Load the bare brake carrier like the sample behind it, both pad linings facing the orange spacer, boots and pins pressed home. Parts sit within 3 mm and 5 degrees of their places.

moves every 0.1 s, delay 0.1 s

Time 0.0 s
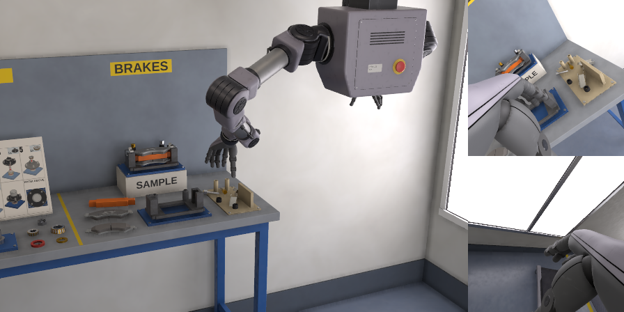C517 R646640909500600503597501474096t515488623i526605624m505606625r484606622l460602603e632596833 L495663754500600500539500408096t515512623i526395624m505394625r484394622l460398603e495578659

hold
L499500500500499500500
L495499502501495501500
L489496504503488501500
L483494506505480501500
L476491507506473501500
L476490507508467500500
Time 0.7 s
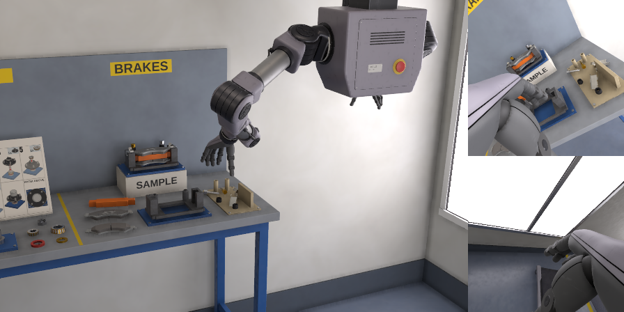C517 R646640909500600503597501475096t515488623i526605624m505606625r484606622l460602603e632596833 L490661756498600505557505418096t515512623i526395624m505394625r484394622l460398603e503586657

L475489507511462499500
L479490505512459497500
L484491504513457495500
L491492505513457493500
L498494505513460492500
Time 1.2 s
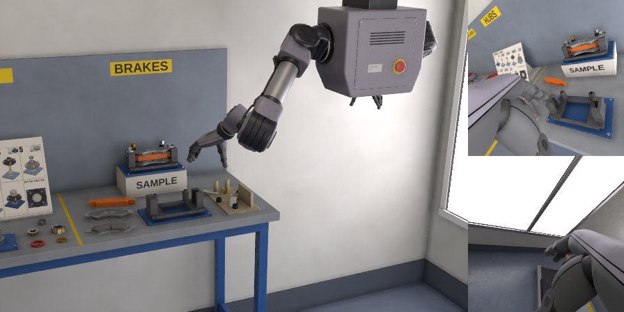C517 R646640909500600503597501475096t515488623i526605624m505606625r484606622l460602603e632597833 L479656759495597522597510477096t515512623i526395624m505394625r484394622l460398603e524611664

L504496506512465491500
L506498506510471492500
L507498506507477493500
L507499505505484494500
L504499502503492497500
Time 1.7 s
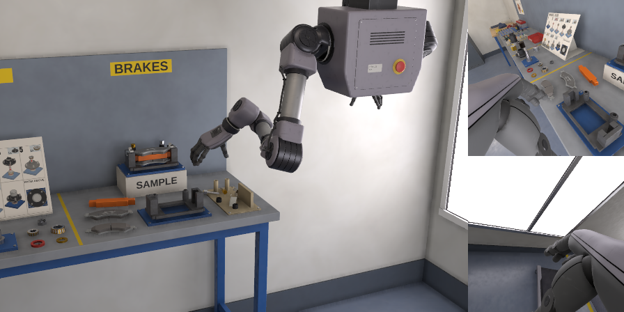C517 R646640909500600503597501475096t515488623i526605624m505606625r484606622l460602603e632596833 L481654763493593536595495530096t515512623i526395624m505394625r484394622l460398603e540627680

L501500500501497499500
hold
hold
hold
Lm500504500
Lm500524497r501516501l501505502
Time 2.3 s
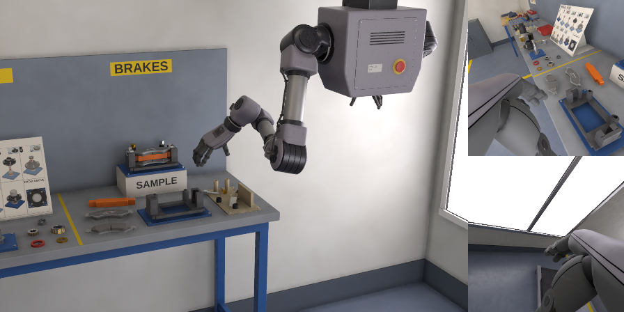C517 R646640909500600503597501474096t515488623i526605624m505606625r484606622l460602603e632596833 L482654763493592538593493535096t515512623i526395624m505394625r484394622l460398603e541628681

Lm500551480r504544492l506528506
Li500501500m500555456r505562465l512557491
Lm500535456r503549448l511558462
Lm500513472r501523457l506534453
Ll501509468
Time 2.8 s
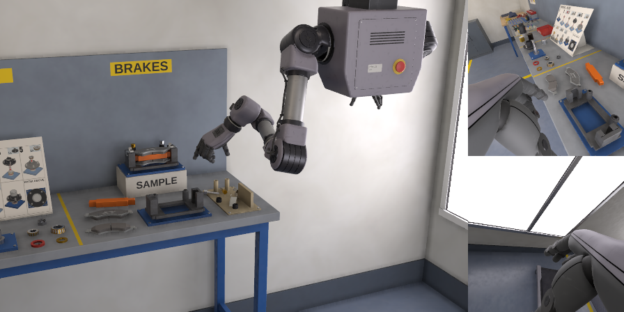C517 R646640909500600503597501474096t515488623i526605624m505606625r484606622l460602603e632596833 L482654763493592538594493535072t515512623i526396625m505455582r489460581l473462583e541628681

Lm500502495r500501493l500499487
Lr500499495l500500495
Lm500500497 B503498492
Lr500499498 B509493477
B515487458
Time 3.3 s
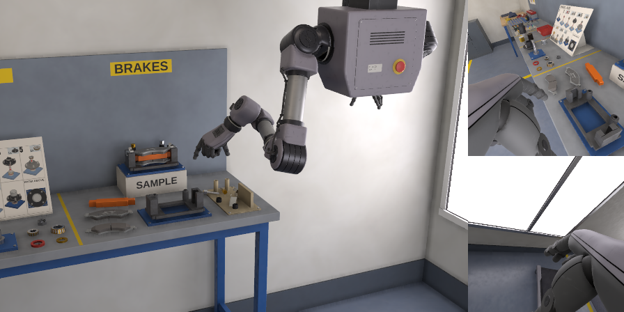C517 R649641908500600503596501473096t515488623i526605624m505606625r484606622l460602603e635596834 L482654766493592537594493533071t515512623i526396624m505457574r489460566l473463560e540628684

B520483444
B523480437
B522481440
L500500500 B519484448
B513489463
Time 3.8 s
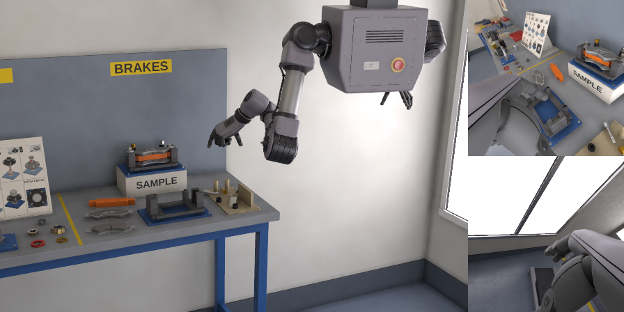C517 R692640910500600503588501453096t515488623i526605624m505606625r484606622l460602603e661596839 L499654806502592538599493512071t515512623i526396624m505456574r489460566l473463559e537628712

B506495483
hold
hold
hold
hold
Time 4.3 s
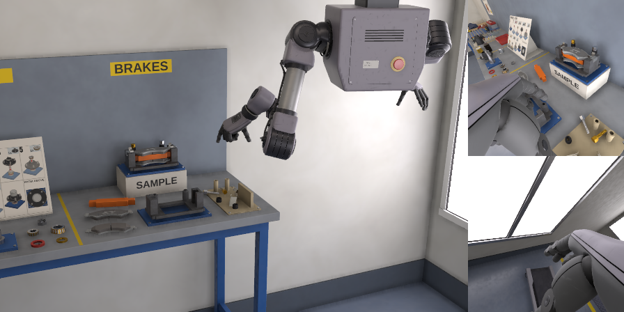C517 R697640908500600503587501450096t515488623i526605624m505606625r484606622l460602603e664596839 L501654811503592538599493509071t515512623i526396624m505456574r489460566l473463559e537628716

hold
L500505500t500499500i499505501
L500511500t500496501i499509501
L500518500t500492501i499511501
L500525500t500490501i499511500
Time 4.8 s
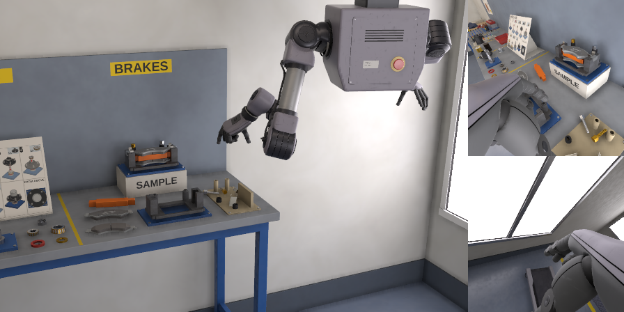C517 R697640909500600503587501450096t515488623i526605624m505606625r484606622l460602603e664596839 L501657811503592538599493509065t515510624i525403626m505456574r489460566l473463559e538628715

L500531500t500489500i499511500
L501537499t500489500i499511500
L500539499t500489500i499511500
L500539500t500489500i499511500
L500539500t500489500i500505500
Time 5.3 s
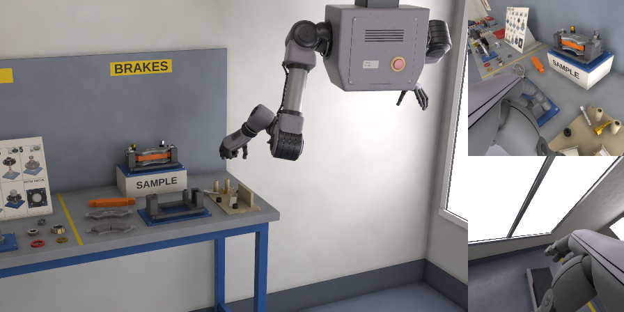C517 R697640909500600503587501450096t515488623i526605624m505606625r484606622l460602603e664596839 L501675811503592538599493509040t515493624i524420626m505456574r489460566l473463559e544629715

L500538500t500496500i500501500
L500538500t501486499i499515497m500500499r500500499l500500499
L500537500t500502500i500502500m500501500r500500501l500499500
L501534500t499500500m500500501r500500501
L500528500t499501500m500500501r500500501l500500501
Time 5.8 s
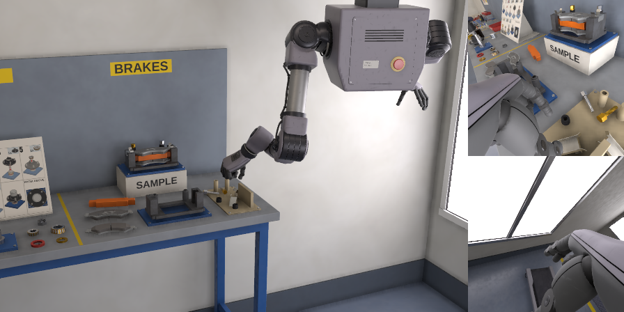C517 R697640909500600503587501450096t515488623i526605624m505606625r484606622l460602603e664596839 L501695811503592538599493509023t516482624i523430625m505457574r489460566l473462559e548631719

L500520500
L500514500r500500499
L500507499
hold
hold
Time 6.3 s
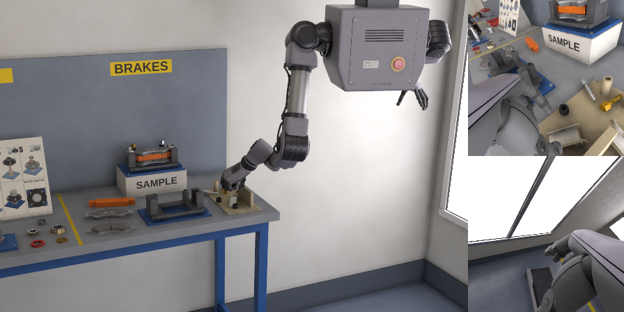C517 R697640909500600503587501450096t515488623i526605624m505606625r484606622l460602603e664596839 L501703811503592538599493509025t515482624i523425626m505457575r489460566l473462560e548632721

L500500500
L500502500
L500509502499501500500
L501516504498501500500
L501523506
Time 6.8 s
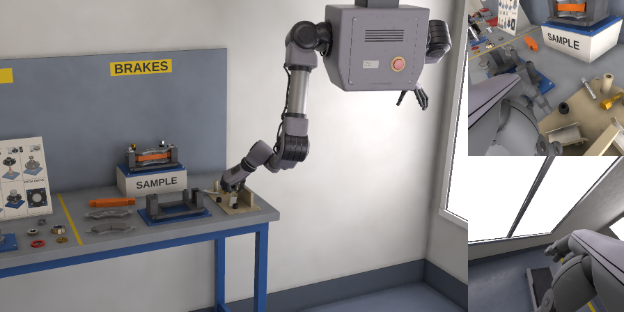C517 R697640909500600503587501450096t515488623i526605624m505606625r484606622l460602603e664596839 L501707811503593537599493509025t515481624i523425626m505457575r489460566l473462560e548632723

L501527507
L501523505
L501516504499501499500
L500508501
L499503500500500500500
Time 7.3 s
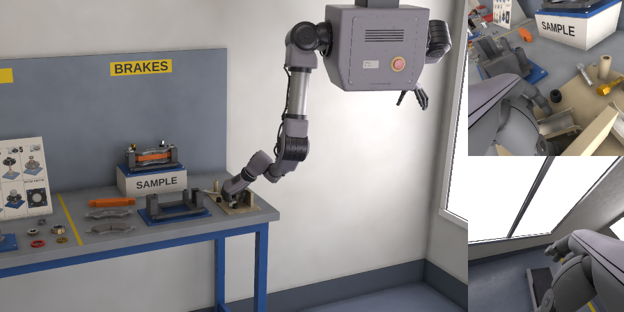C517 R697640909500600503587501450096t515488623i526605624m505606625r484606622l460602603e664596839 L502716814504593536599493508025t515481624i523425626m505457575r489460566l473462560e549634729

hold
Lt500499500i500502500
Lt500496500i499505500
hold
Lt500496500i499505500
